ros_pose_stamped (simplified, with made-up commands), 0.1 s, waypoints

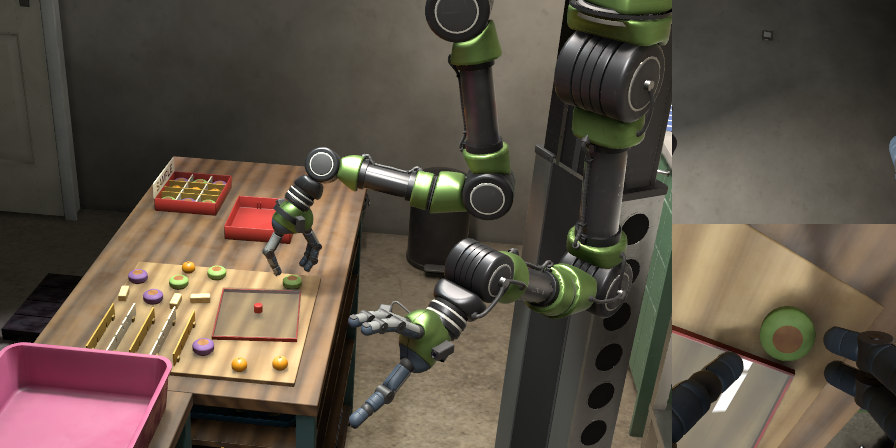R 358 -356 63, 1 0 -100, -100 -10 -1, 49, tips 0 -34 146, 12 32 146, -12 32 146. L 532 387 332, 94 34 0, 0 0 -100, 126, tips 0 75 145, 12 -74 147, -12 -74 147. Base. Camera 945 1251 1023, -35 -82 -45, -93 38 3
right_pose: {position: {x: 0.3582, y: -0.3555, z: 0.0629}, orientation: {x: -0.741, y: 0.672, z: -0.002, w: 0.002}}
right_gripper: {position: 0.0487}
right_thumb: {thumb_x: 0.0000, thumb_y: -0.0339, thumb_z: 0.1457}
right_index: {index_x: 0.0115, index_y: 0.0319, index_z: 0.1464}
right_middle: {middle_x: -0.0115, middle_y: 0.0320, middle_z: 0.1464}
left_pose: {position: {x: 0.5316, y: 0.3874, z: 0.3323}, orientation: {x: -0.580, y: 0.403, z: -0.407, w: 0.579}}
left_gripper: {position: 0.1261}
left_thumb: {thumb_x: 0.0000, thumb_y: 0.0752, thumb_z: 0.1454}
left_index: {index_x: 0.0115, index_y: -0.0740, index_z: 0.1466}
left_middle: {middle_x: -0.0115, middle_y: -0.0740, middle_z: 0.1466}
base: {forward: 0.0000, left: 0.0000, turn_left: 0.000}

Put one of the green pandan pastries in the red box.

right_pose: {position: {x: 0.3580, y: -0.3580, z: 0.0620}, orientation: {x: -0.744, y: 0.669, z: -0.004, w: 0.001}}
right_gripper: {position: 0.0484}
right_thumb: {thumb_x: 0.0000, thumb_y: -0.0336, thumb_z: 0.1453}
right_index: {index_x: 0.0115, index_y: 0.0332, index_z: 0.1465}
right_middle: {middle_x: -0.0115, middle_y: 0.0332, middle_z: 0.1465}
left_pose: {position: {x: 0.5309, y: 0.3826, z: 0.3342}, orientation: {x: -0.578, y: 0.408, z: -0.405, w: 0.579}}
left_index: {index_x: 0.0115, index_y: -0.0741, index_z: 0.1465}
left_middle: {middle_x: -0.0115, middle_y: -0.0741, middle_z: 0.1465}
base: {forward: 0.0000, left: -0.0005, turn_left: 0.000}
